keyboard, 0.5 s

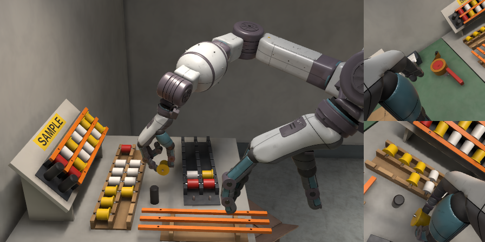R -60 628 1023, 32 95 -3, -94 32 8, 14, tips 21 33 153, 23 81 155, 9 55 79. L 157 392 525, 0 100 0, 100 0 -4, 119, tips 22 14 152, 30 -130 154, 6 -130 154. Base. Camera 726, 0 42 91, 100 0 0

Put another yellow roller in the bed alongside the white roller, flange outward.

R> d43 w44 k1 e37 l2 x14
